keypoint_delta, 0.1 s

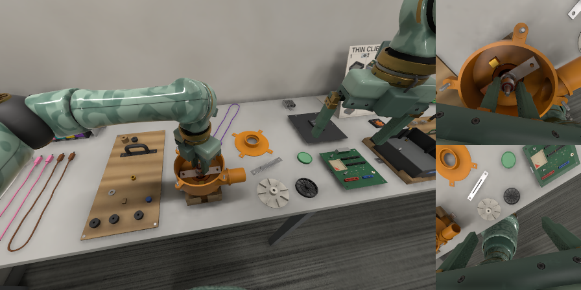R 267 233 240, 0 100 0, 99 0 -17, 110. L -50 380 262, -1 100 -1, 78 0 -62, 27. Base. Head 0 48. Camera 1290, 0 74 67, 100 0 0

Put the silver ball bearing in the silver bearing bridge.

R500500500 L499487500500501501500501501 B500500500
